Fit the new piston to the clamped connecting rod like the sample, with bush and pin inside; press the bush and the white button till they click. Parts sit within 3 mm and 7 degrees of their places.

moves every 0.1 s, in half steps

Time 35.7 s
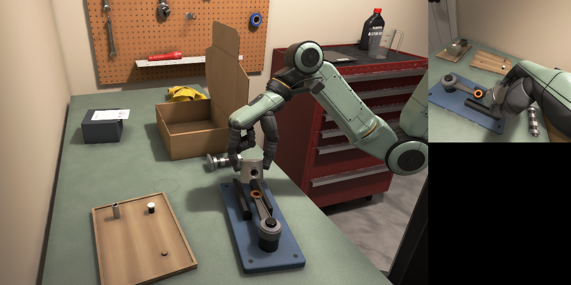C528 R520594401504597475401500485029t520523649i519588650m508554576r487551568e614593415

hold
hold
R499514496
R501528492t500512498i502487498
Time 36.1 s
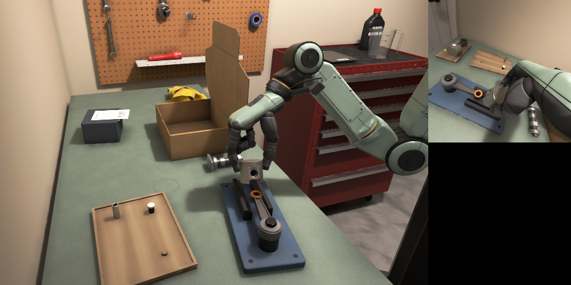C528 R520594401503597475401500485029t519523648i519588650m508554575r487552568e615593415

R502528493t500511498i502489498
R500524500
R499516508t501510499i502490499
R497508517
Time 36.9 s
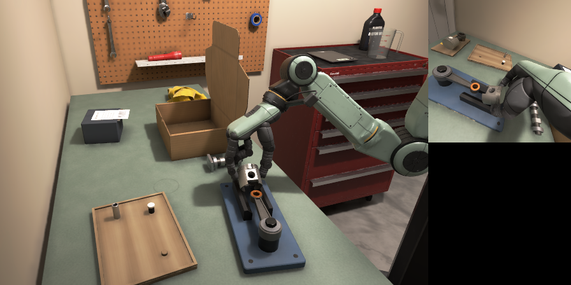C528 R519602405504597475401500485029t519523648i520589650m508554575r487552568e618593416

R498516514t502509499
R499518508
R500514497496500501500
R502508489490500500500
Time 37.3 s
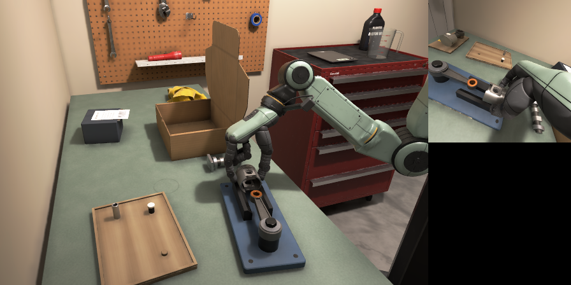C528 R519606406504596473401500485029t519523649i520588650m508554575r487552568e620594416

R504504485488500497500
R503502480486500498500
R502502476489500498500
R502500476494500499500
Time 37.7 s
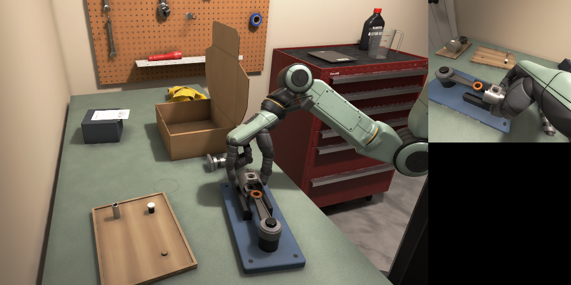C528 R520606402505593464401500485029t520523649i520588650m508554575r487552568e621594416

R501498484
hold
R500500500
hold
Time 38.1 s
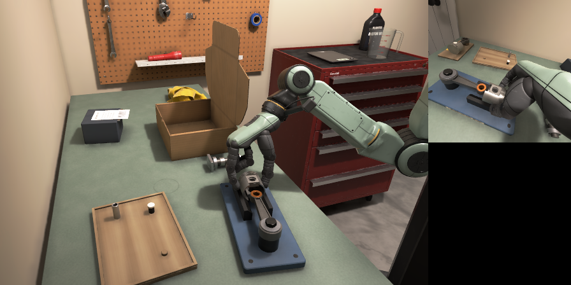C528 R520606400505593464401500485029t520523649i520588650m508554575r487552568e621594415

hold
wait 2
R501500492
R503500483
R502500476
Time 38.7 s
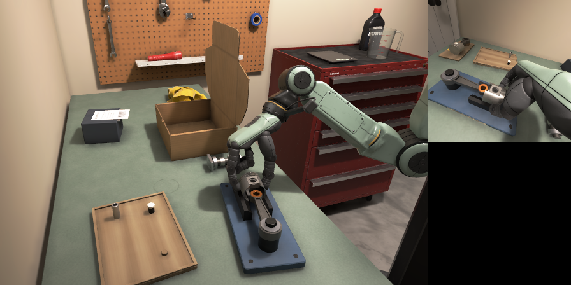C528 R520606398505593464401500485029t520523649i520588650m508554575r487552568e622594415

R503500473498500501500
R504498472
R504500475
R503500480
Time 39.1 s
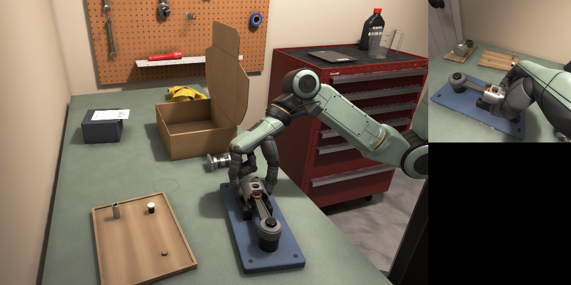C528 R521606392505593463401499485029t520523649i520588650m508554575r487552568e623594414

R502498486
hold
hold
hold
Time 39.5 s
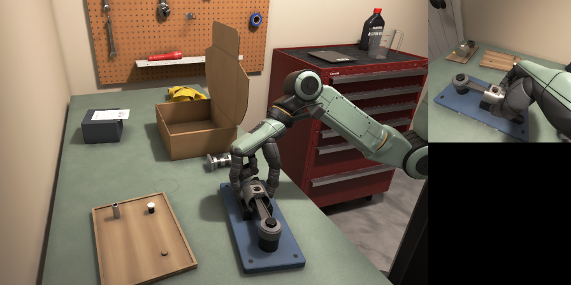C528 R521606390505593463401499485029t520523649i520588650m508554575r487552568e624594414

R500500500
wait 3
Rt500505499i500496499
Rt500501500i500500501
Rt500499500i500501500
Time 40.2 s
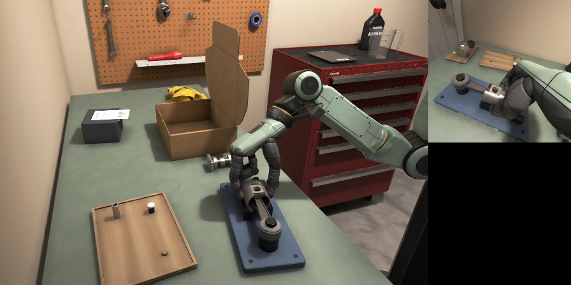C528 R521606390505593463401499485030t520522649i520589650m508554575r487552568e624594413

hold
Rt500499500i500501499
Rt500499500i500501500
Rt500495500i500505500m500500501r500500501
Rt500491500i500508500m500499506r500498505
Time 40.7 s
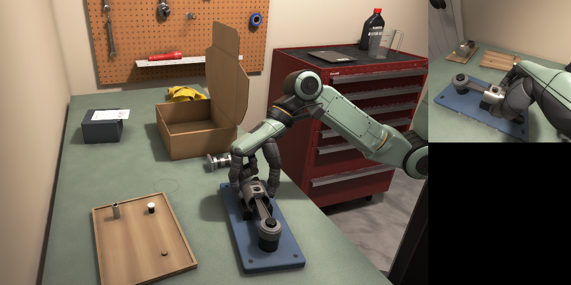C528 R521606390505593463401499485034t520520649i520591650m508554575r487552568e624594413

Rt500493500m500499507r500497508
Rt500497500m500500507r500497508
Rm500500507r500499506
Ri500501500m500500506r500500504
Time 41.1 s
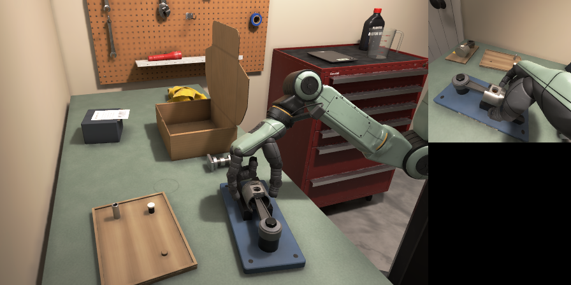C528 R521606390505593463401499485043t520513649i520598650m508553584r487548577e624594413

R500486500m500499505r500500503
R500462500
R493446498505500504500
R481442494514502512500m500500501
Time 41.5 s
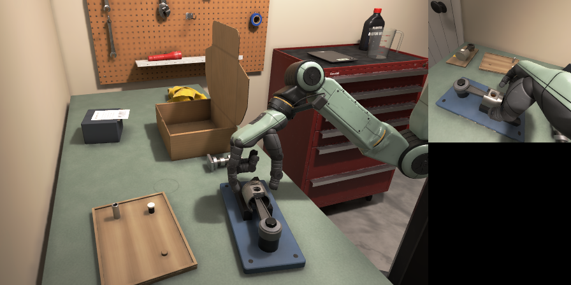C528 R521599390503593465401498485043t520513649i520599650m508552589r487548579e620594414

R455446489524506522500t500504500i500496500
R424458484533510535500t500507500i500493500
R398472483534510540500t500510500i500490500
R382488484526508533500t500511500i500489500
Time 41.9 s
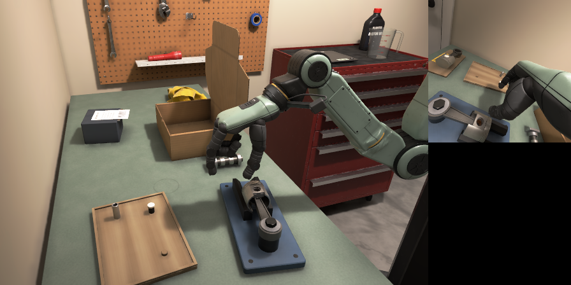C528 R504590388480597486403478489034t520519649i520592650m508552590r487548580e613592410

R372502487517504523500t500510500i501489500
R369512489511502512500t500509500i500496500
R375518492507502502500t500503500i500496500
R385518492504500495500t500503500i500497500
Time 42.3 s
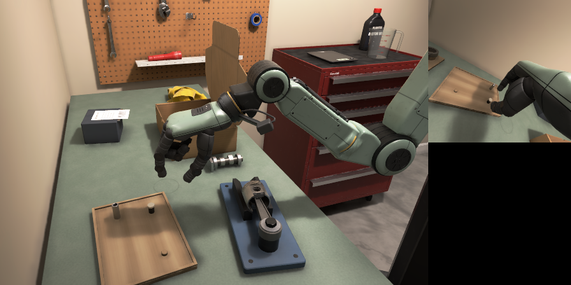C528 R476591386472596496405471488019t520530649i520584650m508552590r487548580e595586407

R394516493502500489500t500501499i500496499m500500499
R409514497501500484500t500501500i500499500m499500500
R424512498501500482500t500502500i500499500
R430510496503500480500t500505499i500496499m500500498r500500498
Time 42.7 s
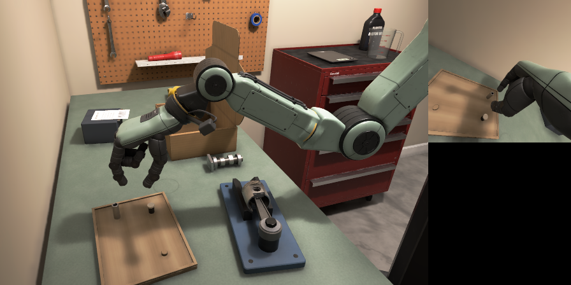C528 R456594384484599497402483488016t520531649i520581650m508552589r487548580e574574405

R436514497503500480500t500501500i500500501m500500501r500500501
R449522498502500479500t500499500i500501500m500500501r500500501
R464522499501500482500r500500501
R484512502
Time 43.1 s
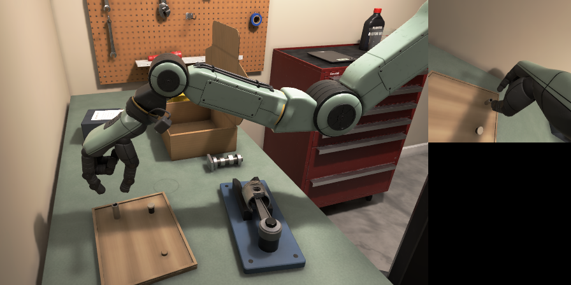C528 R445598384499600500401499487015t520532648i521581650m508552590r487548580e558559403

R497504502
R503500500500500500500
hold
hold
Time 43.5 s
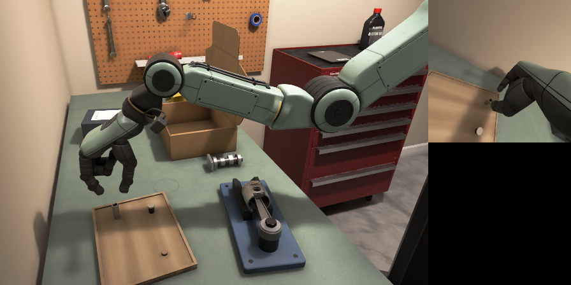C528 R445598384500600500401500487016t520532648i521581650m508552590r487548580e558558403

hold
hold
hold
R500520500
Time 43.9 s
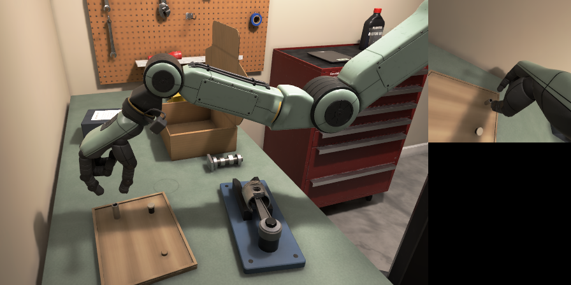C528 R445599384500600500401500487016t520532648i521581650m508552590r487548580e558558403

R500540500
R500544500501500502500
R498536501t500502500
R500528500t500505500i500497500
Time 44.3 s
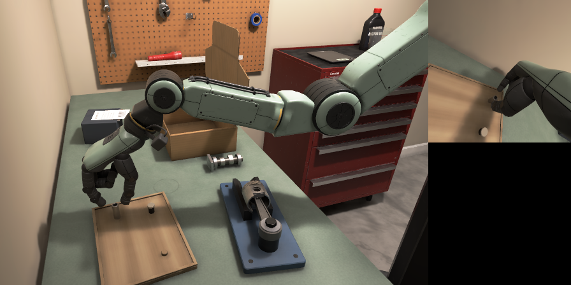C528 R445607384500600500401500487015t520532648i521581650m508552590r487548580e559560403

R501520502
R500512500t500504500
Rt500503500i500497500
Rt500503500i500497500
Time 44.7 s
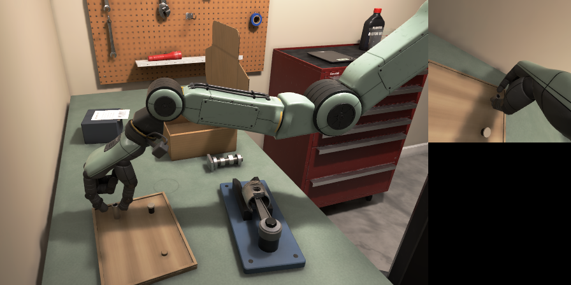C528 R445610384499600500401500487009t520537649i521578650m508552590r487548580e559560403

Rt500503500i500497500
Rt500504500i500496500
hold
Rt499504500i500496500
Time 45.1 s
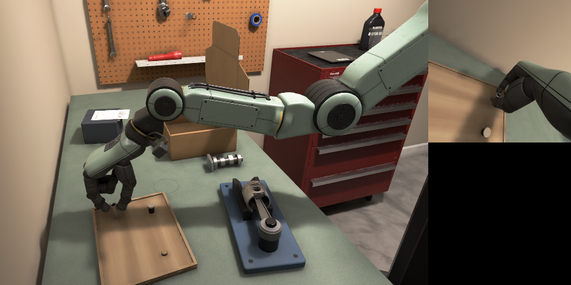C528 R445610384499600500401499487004t520540649i521574650m508552590r487548580e559560403

Rt499504500i500496500
Rt500499500i500498500
Rt501503499i501497499m500500499
Rt501507498i501494498m500500497r500500497
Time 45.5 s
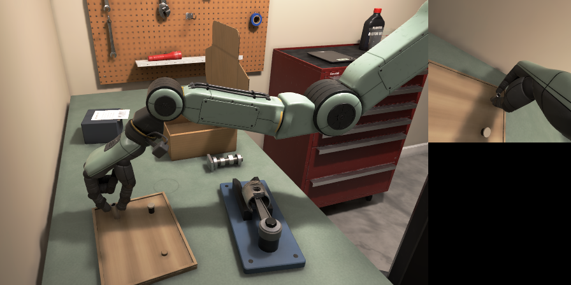C528 R445610384499600500401499487002t519541649i521572650m508552590r487548580e559560403

Rt501511496i501492497m500500496r500500496
R500496500t501510497m500500496
R500482500t501510497i501492498m500500496r500500496
R500466500m500500496
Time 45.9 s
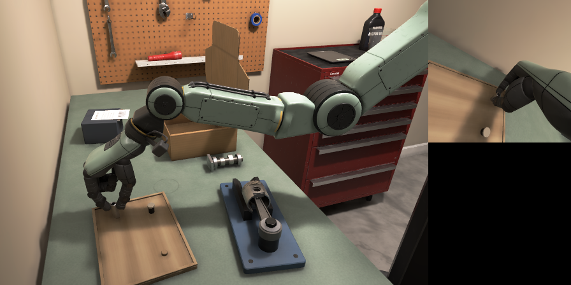C528 R445609384499600500401499487000t520543648i521571650m508553585r487548575e559560403

R503458500m500500496r500500497
R507458500500500503500i502491497m500500496r500501497
R524468500498500511500
R543480501497498520500m500500496r500501497
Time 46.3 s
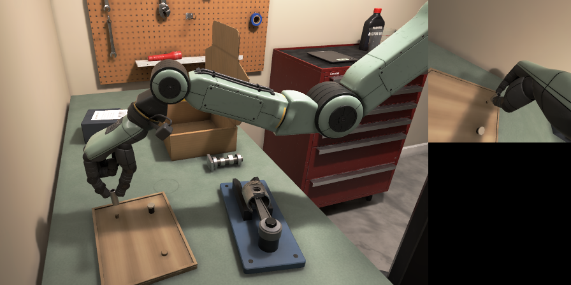C528 R447600384495600500401495487000t520543648i522571650m508553580r487549571e562563403

R551486502497498522500
R557486503498500521500m500500497r500501497
R567484503497500520500m500501498
R576484502497498520500
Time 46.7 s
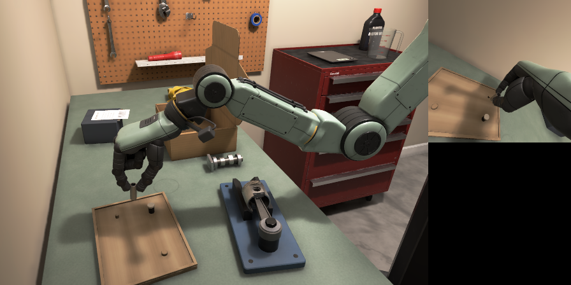C528 R459596384479598497403478487000t520543648i522571650m508553577r487550568e579578405

R584482503497498517500r500502499
R600478504498500511500
R610476504498500507500
R614474504500498500500
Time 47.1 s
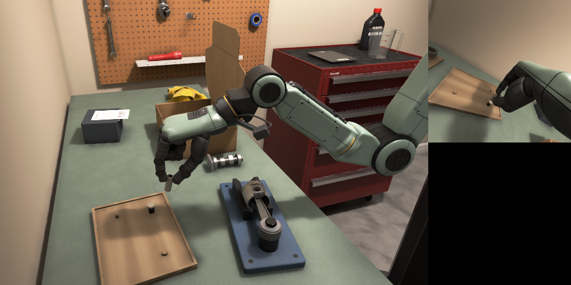C528 R480591385468595495406468487000t520543648i522571650m508554576r487552567e600588407

R617476504501498492500
R617480504503498483500
R614486504503500478500
R604492503506500471500
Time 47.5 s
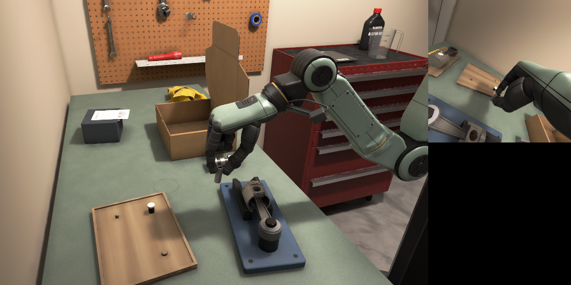C528 R505587386477597497404476486000t520543648i522571650m508554576r487552567e613592409

R588502502506498468500
R564514500503498473500
R540522501503500480500
R518514501t502509497
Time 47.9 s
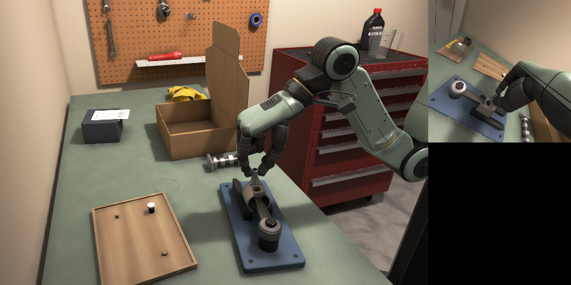C528 R521589387494600500401494485000t520543648i522571650m508554576r487552567e615593408

hold
hold
hold
R500500500
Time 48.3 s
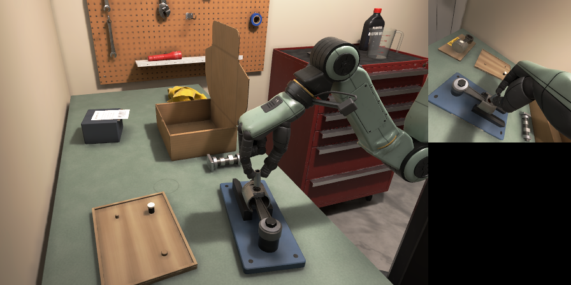C528 R522590387496600500401496485000t520543648i522571650m508554576r487552567e614593408

hold
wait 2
R500504500
R500508500
R500510500
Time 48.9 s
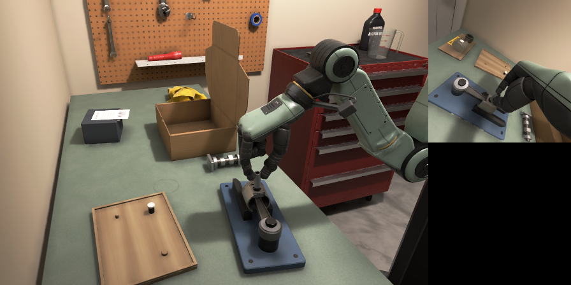C528 R522591387496600500401496485000t520543648i522571650m508554576r487552567e615593408

R500510500
R500510500
R500510500
R502510499
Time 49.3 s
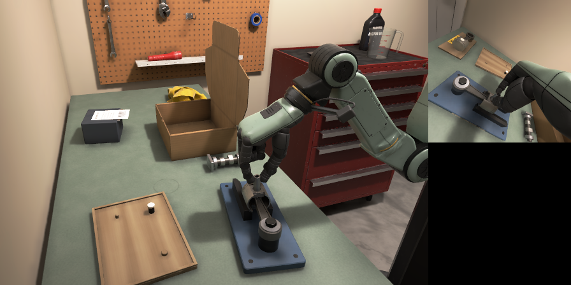C528 R522593387496600500401496485000t520543648i522571650m508554576r487552567e617593409

R503510500
R501510502
R500510503
R500510500
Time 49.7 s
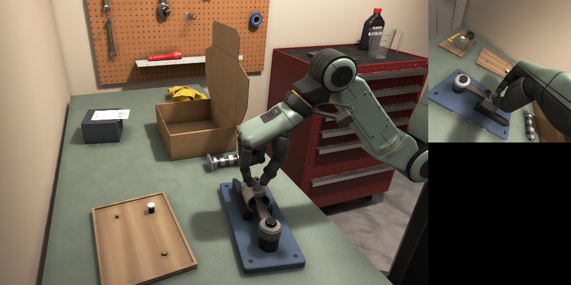C528 R522595387496600500401496485000t520543648i522571650m508554576r487552567e619593409

R500510500
R500510500
R500508500
hold
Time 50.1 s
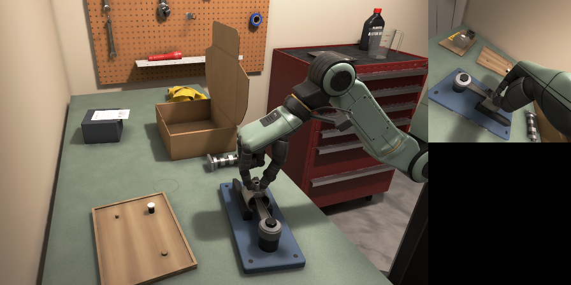C528 R522597387496600500401496485000t520543648i522571650m508554576r487552567e620594409

hold
R500502500t501506499i500494499
Rt500501500i500499500
Rt500499500i500501500
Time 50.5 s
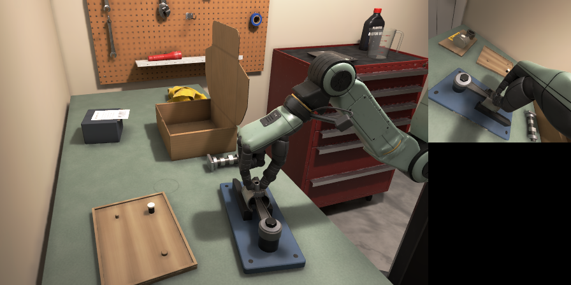C528 R522597387496600500401496485002t520542648i522572650m508554576r487552567e620594409

hold
Rt500499500
Rt500499500i500501500
Rt500497500i500502500
Ri500502500
Rt501497500
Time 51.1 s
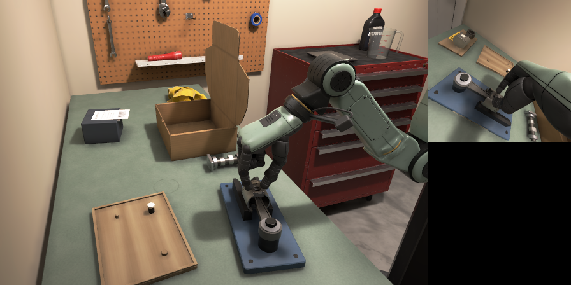C528 R522597387496600500401496485005t520540648i522574650m508554576r487552567e620594409

Ri500499500
R500496500t501497500i500501500
R500484500t500493500i499505500m500498504r500498504
R500474500t499494500m500497505r500497507
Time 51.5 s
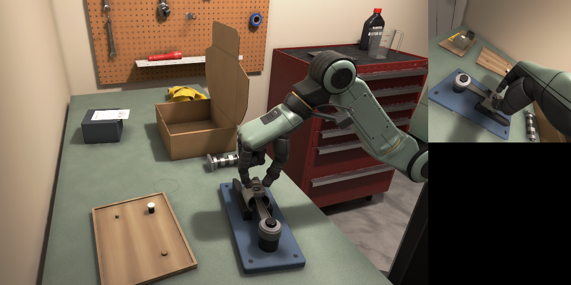C528 R522595387496600500401496485011t521535648i522577650m508553578r487551569e619594409

R500472500i499505500m500499509r500497508
R500476500i499502500m500501506r500498508
R500486500m500500504
Rm500500503
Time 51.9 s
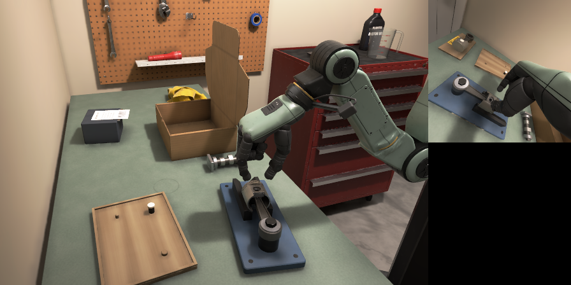C528 R522591387496600500401496485015t520532648i521581650m508552585r487548578e616593409

Rm500500503r500500502
hold
Rm500501503
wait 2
R481484501499500508500
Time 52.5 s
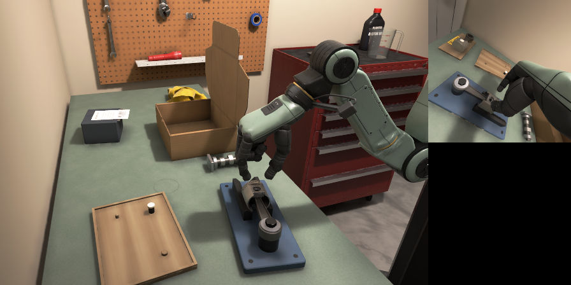C528 R521591387495600500401495485015t520532648i520581650m508553589r487548580e616593409

R457470502496500518500
R427478501494500526500
R401494503495500531500
R388512505496502525500
